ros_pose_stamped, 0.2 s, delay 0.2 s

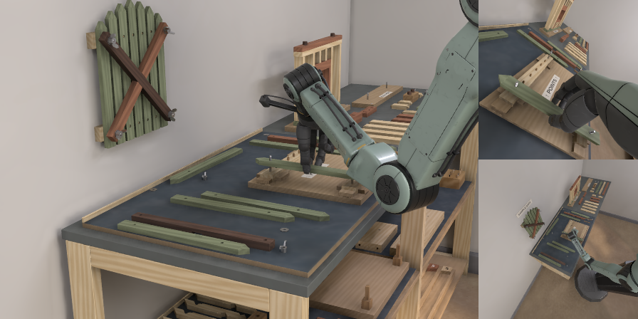R 311 -532 81, 4 -3 -100, -50 -87 1, 24, tips 20 34 149, 32 76 150, 8 77 150, -14 52 68. Base. Camera 519 1037 580, -2 -96 -29, -100 3 -2
pose: {position: {x: 0.3110, y: -0.5317, z: 0.0813}, orientation: {x: 0.966, y: -0.258, z: 0.022, w: 0.012}}
gripper: {position: 0.0236}
thumb: {thumb_x: 0.0199, thumb_y: 0.0337, thumb_z: 0.1490}
index: {index_x: 0.0316, index_y: 0.0763, index_z: 0.1502}
middle: {middle_x: 0.0083, middle_y: 0.0765, middle_z: 0.1496}
ring: {ring_x: -0.0135, ring_y: 0.0522, ring_z: 0.0676}
base: {forward: 0.0000, left: 0.0000, turn_left: 0.000}

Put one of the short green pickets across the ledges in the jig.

pose: {position: {x: 0.3121, y: -0.5320, z: 0.0642}, orientation: {x: 0.966, y: -0.258, z: 0.013, w: 0.012}}
gripper: {position: 0.0086}
thumb: {thumb_x: 0.0209, thumb_y: 0.0539, thumb_z: 0.1437}
index: {index_x: 0.0298, index_y: 0.0674, index_z: 0.1470}
middle: {middle_x: 0.0081, middle_y: 0.0680, middle_z: 0.1459}
ring: {ring_x: -0.0135, ring_y: 0.0523, ring_z: 0.0676}
